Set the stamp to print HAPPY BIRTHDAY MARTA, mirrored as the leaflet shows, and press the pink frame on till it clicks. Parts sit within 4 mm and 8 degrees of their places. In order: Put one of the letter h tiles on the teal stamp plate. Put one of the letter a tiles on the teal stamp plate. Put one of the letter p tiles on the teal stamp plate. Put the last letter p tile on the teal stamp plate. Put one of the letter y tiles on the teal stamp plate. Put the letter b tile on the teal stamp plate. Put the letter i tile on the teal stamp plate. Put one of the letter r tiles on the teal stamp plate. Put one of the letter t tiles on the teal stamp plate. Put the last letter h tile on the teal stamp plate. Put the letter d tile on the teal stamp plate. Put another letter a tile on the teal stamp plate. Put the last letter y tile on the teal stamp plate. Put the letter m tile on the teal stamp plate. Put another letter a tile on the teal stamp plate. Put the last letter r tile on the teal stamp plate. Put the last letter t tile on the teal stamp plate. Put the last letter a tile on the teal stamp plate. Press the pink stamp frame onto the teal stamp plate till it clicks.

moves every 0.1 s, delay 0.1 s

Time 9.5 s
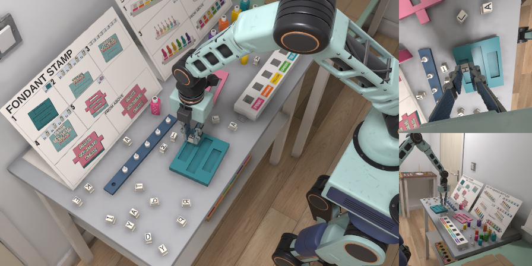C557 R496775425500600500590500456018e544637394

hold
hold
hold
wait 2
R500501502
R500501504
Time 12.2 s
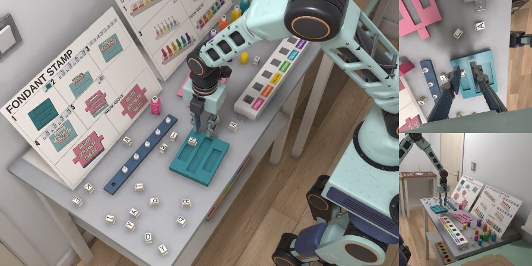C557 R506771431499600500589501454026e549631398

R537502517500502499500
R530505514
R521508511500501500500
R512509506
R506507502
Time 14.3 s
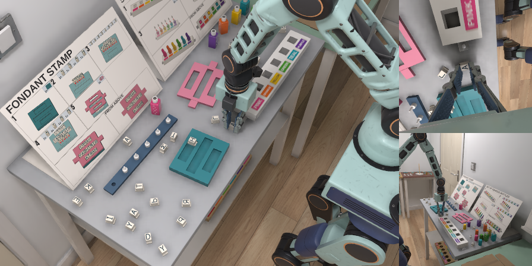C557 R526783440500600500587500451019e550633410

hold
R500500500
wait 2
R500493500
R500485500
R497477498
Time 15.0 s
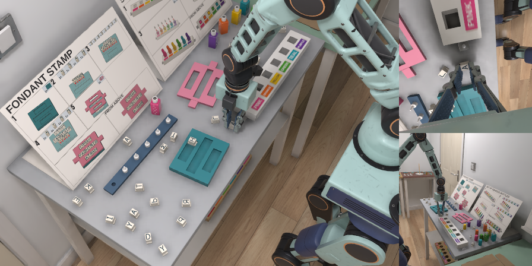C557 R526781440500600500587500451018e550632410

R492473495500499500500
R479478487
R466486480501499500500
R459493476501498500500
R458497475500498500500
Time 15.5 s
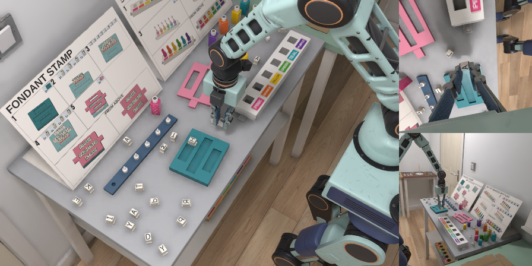C557 R515770434500600501588500453018e554627400

R460499476
R463502478500499501500
R471507483500498501500
R480512488
R490514495
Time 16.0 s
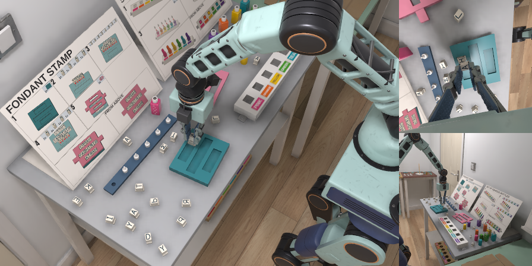C557 R495772422500600501590500456018e546634391

R497514499
R500511500
R500506500
R500502500
hold
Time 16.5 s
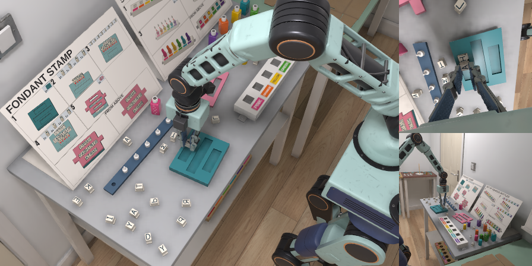C557 R494777422500600500590501456018e542639392

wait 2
R501501501e498502497
R501502501
R501504501
R500505501
R500506501
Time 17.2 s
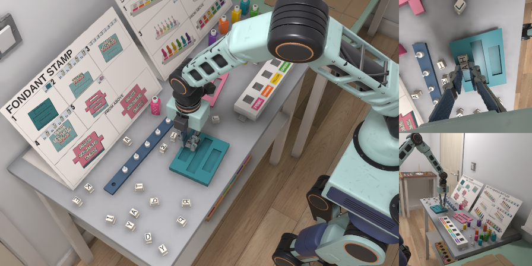C557 R494778422500600500590500456018e541639391

R500505501
R500503500
hold
hold
R500501500500500500510
R500501500499500500508
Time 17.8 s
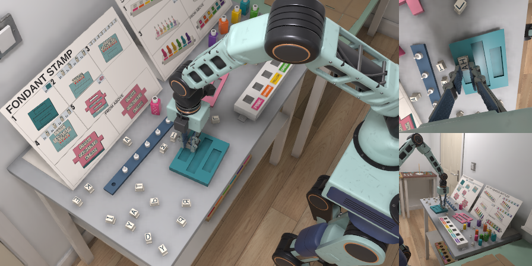C557 R494780422500600500590501456018e540640391

hold
R500500500500500500500
R500495499
R501486500
R498480495500498500500
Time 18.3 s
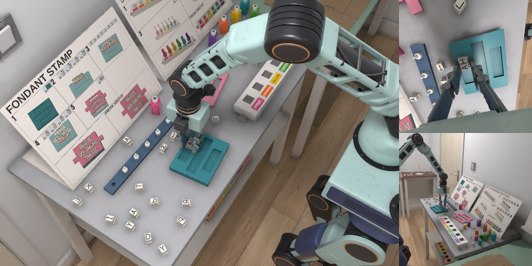C557 R494780422500600500590500456026e541640392

R492480486500494500500
R485486474500489499500
R480493465500485499500
R477498459500483500500
R476500459500482500500
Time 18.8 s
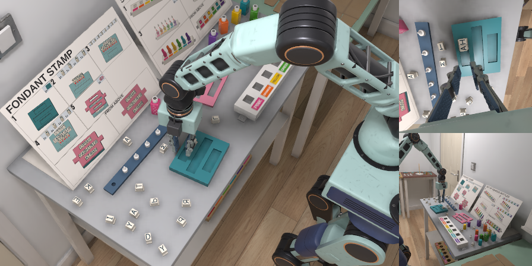C557 R488771412500600500595500470026e544637386

R476500458500482500500
R476500458500482500500
R479501462500484501500
R482504468500486501500
R486506477500490501500
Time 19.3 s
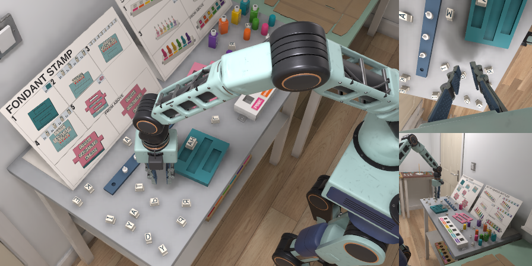C557 R476771390501600500600499502026e541643377

R492509486499494500500
R496507494
hold
R500500500500500501500
hold
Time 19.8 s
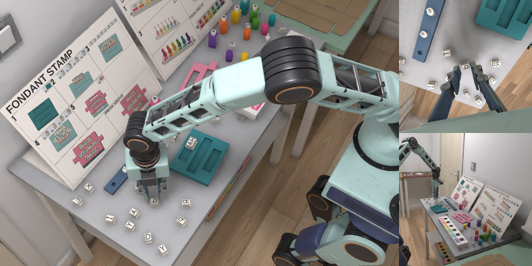C557 R471775383501600500599500513026e538647375

R500500500
R499503500
R499509500
R499515501
R499518500
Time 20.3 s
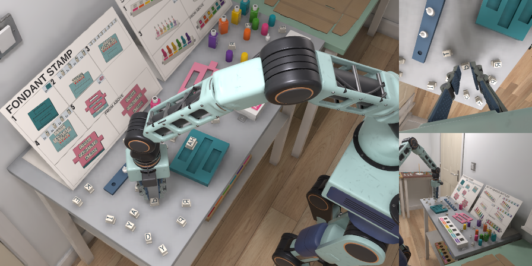C557 R471776383500600500599500513026e537648375

R500515500
R500509500
hold
R499501500
R500500500500500500486
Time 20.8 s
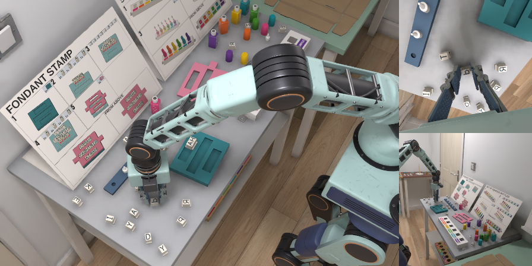C557 R471783383500600500599500513026e535652375

hold
hold
hold
hold
hold
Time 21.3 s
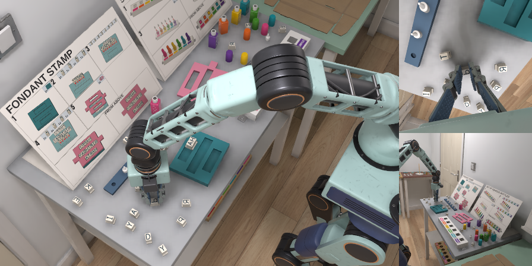C557 R471783383500600500599500513018e535652375

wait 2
R500494500
R500485501500499500500
R502475503500495500500
R504470505500488500500
R507475512500475500500
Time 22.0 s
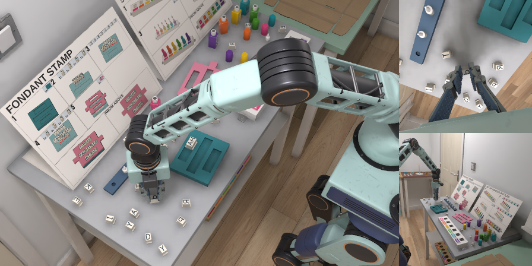C557 R471777383500600500599500516018e537648376

R511484519500464499500
R512492522500458499500
R512497522500455500500
R513500522501455500500
R514501522501455499500
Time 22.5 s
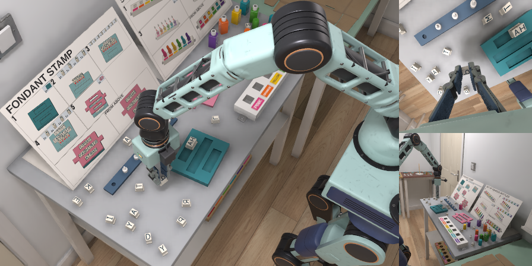C557 R477769392499600500568501573018e542639387

R513500522500455499500
R513500523500455499500
R513500523500455500500
R513500521500455500500
R513501521500456499500
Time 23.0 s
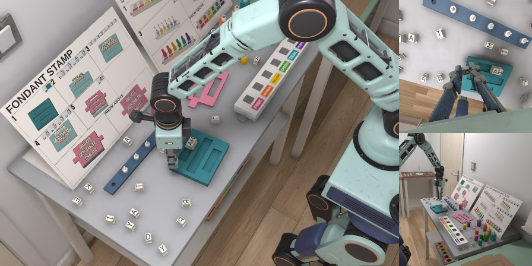C557 R484769405500600500489500599018e546635402

R513501523500455499500
R512500522500456500500
R511501520500459500500
R509508515500470500500
R505515509500482499500
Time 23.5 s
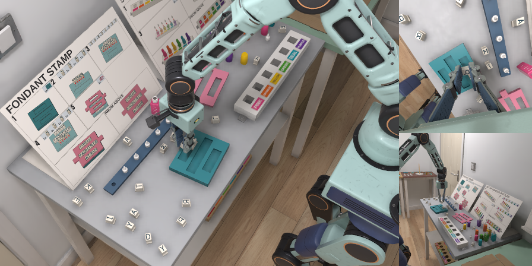C557 R491769416500600500419500559018e551634416

R502517504501491500500
R500515501
R500510499
R500506500
R500503501500500500500
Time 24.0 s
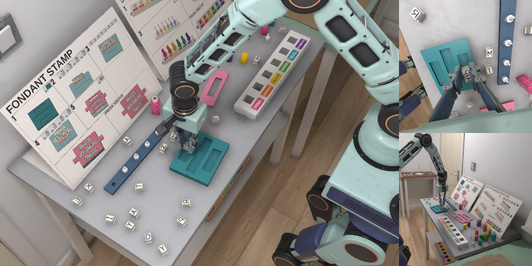C557 R492776418500600500410500544018e548637419

hold
R500499500
hold
hold
hold
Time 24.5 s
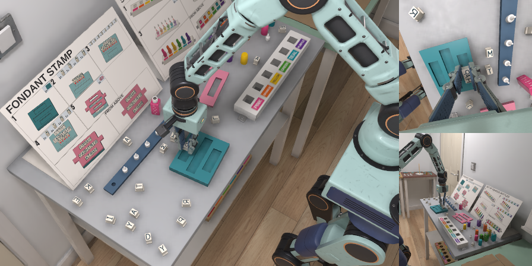C557 R492777418500600500410500544018e547638419

R500501499
R500502498
R500504499
R500505500
R500506501
R500506501
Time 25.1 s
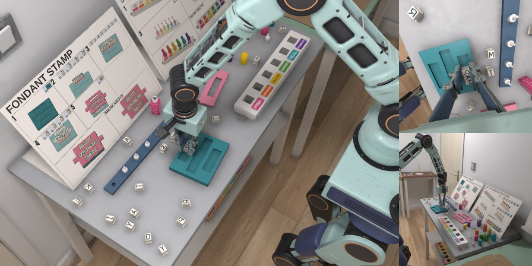C557 R492779418500600500410500544018e547639419

hold
hold
R500502500500500500510
R500502500500500500508
hold
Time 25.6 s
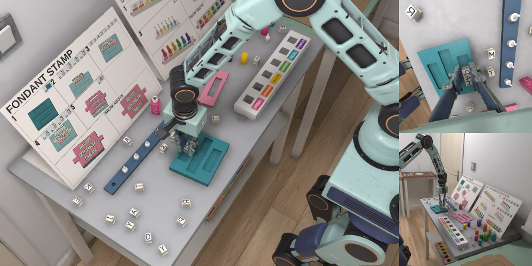C557 R492780418500600500410500544022e546639419

hold
R500494500
R500485500
R500480492
R499481480500502500500
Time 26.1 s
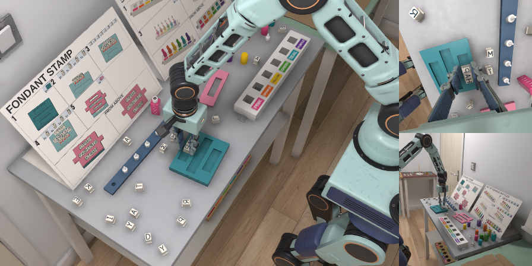C557 R492776418500600500410500544026e547638419

R498487466500503500500
R497494454500504500500
R497499449500505500500
R496500447500505500500
R497500448499505500500
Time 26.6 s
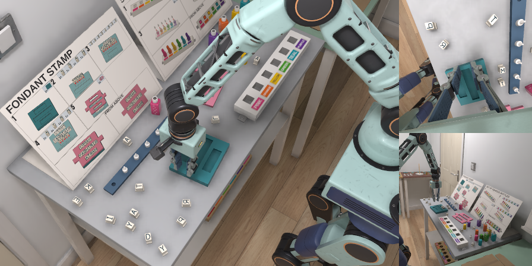C557 R491771396500600501414499551026e548634408

R497500446499505500500
R497501450500505500500
R497504457500504500500
R498507468499503500500
R499508481499502500500
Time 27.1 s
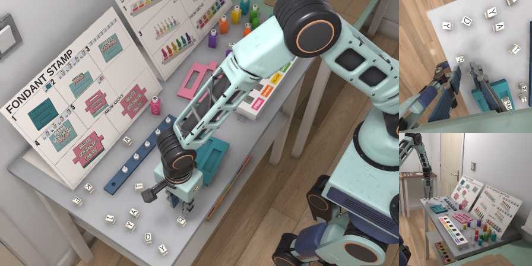C557 R489772370500600501419500558026e544636392

R500507491
R500504497
hold
hold
R499506499
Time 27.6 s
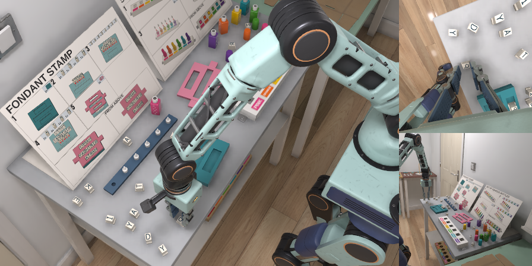C557 R489775366500600500419500559026e542638389

R498513498
R498517499
R499517500
R500512500
R500506500
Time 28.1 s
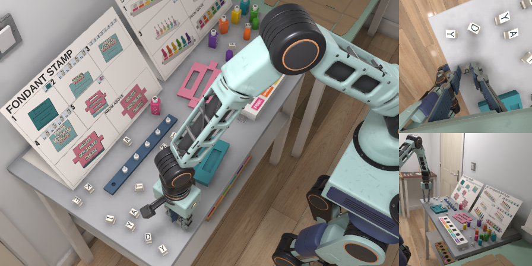C557 R488782366500600500419500559026e539642388

hold
hold
R501500500500500500486
hold
hold
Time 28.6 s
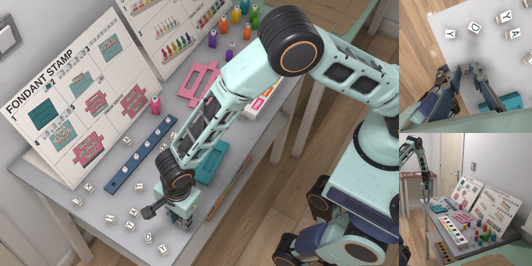C557 R489783366500600500419500559021e538643388

hold
hold
hold
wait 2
R500493500
R500485500
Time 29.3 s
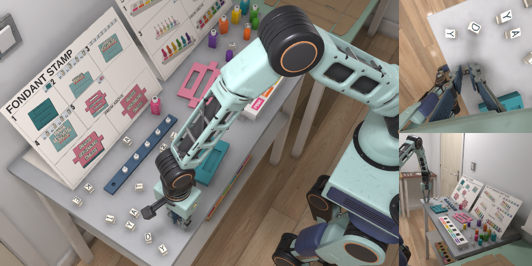C557 R489783366500600500419500559018e538643388

R500476503
R500471510500499500500
R501476526500498500500
R502486541500496500500
R502494549500495499500
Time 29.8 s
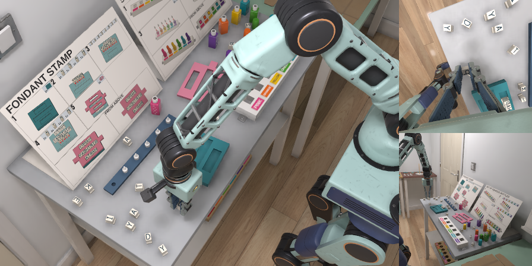C557 R489770373499600500418500557018e545636392

R501498550500495499500
R501499551500495500500
R502499550501495500500
R502500548501495500500
R501502544501495500500
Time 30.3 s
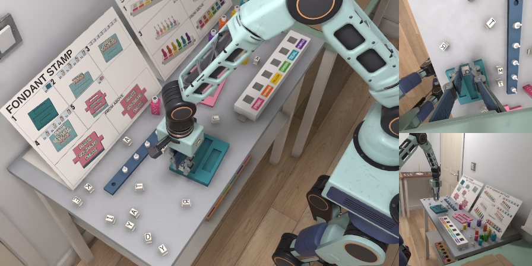C557 R490769403500600500412500548018e549634411

R501507535500496500500
R501512523
R500515512501499500500
R499515503
R500511499e494505496
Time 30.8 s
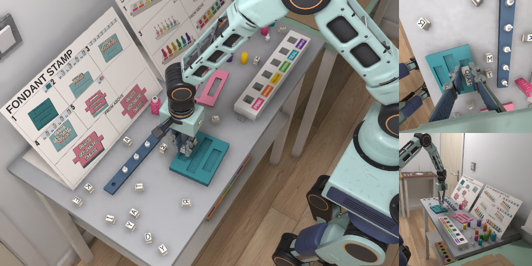C557 R490775414500600500410500544018e548637418

R500506500e497503496
Re499501499
hold
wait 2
R501501500
R501503501
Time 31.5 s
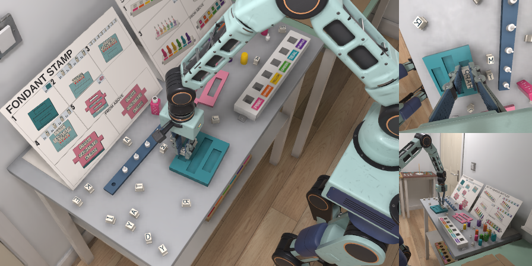C557 R490777414500600500410500544018e546638417

R501504501
R501505500
R501506500
R500506501
hold
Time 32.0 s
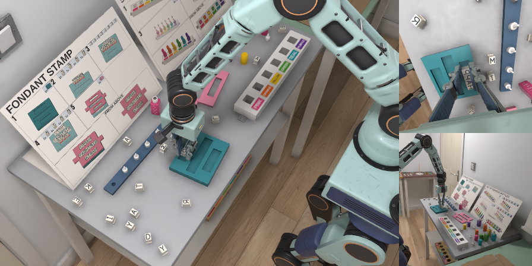C557 R491780415500600500410500544018e545640417

R500501500
hold
hold
R500501500499500500510
R500501500499500500508
hold
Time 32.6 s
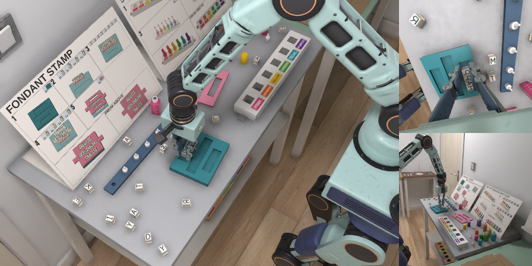C557 R491780415500600500410500544018e545640417

hold
R500495500
R500485500
R496480494
R490480484
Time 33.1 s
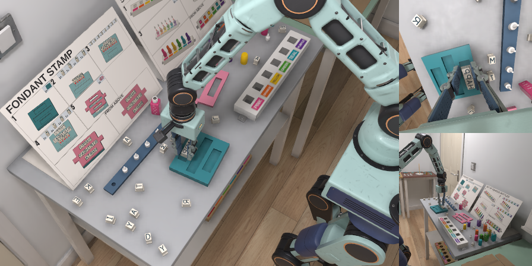C557 R491777415499600499410500544026e546638417

R481486472
R475493462500501499500
R472499458
R471500456500501500500
R472500456500501501500
